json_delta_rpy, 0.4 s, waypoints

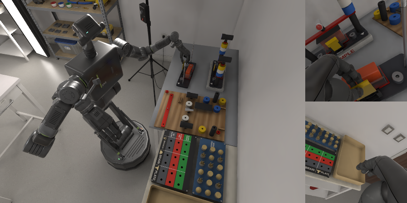R 380 -306 450, 0 0 -100, 100 0 0, 96, tips 15 -12 123, 21 106 124, 4 106 125, -13 107 122, -28 104 102. L 318 593 127, 3 -17 -98, -98 -19 0, 0, tips 15 -42 124, 24 -56 125, 6 -56 125, -10 -42 56, -22 -41 51. Base. Camera 770 -511 1126, -36 50 -79, 84 54 -5

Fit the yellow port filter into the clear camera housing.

{"right": {"position": {"x": -0.1, "y": 0.1, "z": 0.0}}, "left": {"position": {"x": -0.4, "y": -1.3, "z": -9.1}, "rotation": {"roll": 0.4, "pitch": -2.4, "yaw": 0.0}, "thumb": {"thumb_x": 3.0, "thumb_y": -19.0, "thumb_z": -8.0}, "index": {"index_x": -2.0, "index_y": 9.6, "index_z": -3.8}, "middle": {"middle_x": -0.8, "middle_y": 8.8, "middle_z": -4.4}, "ring": {"ring_x": -0.1, "ring_y": -0.2, "ring_z": -0.3}, "little": {"little_x": 0.4, "little_y": 0.0, "little_z": 0.0}}}
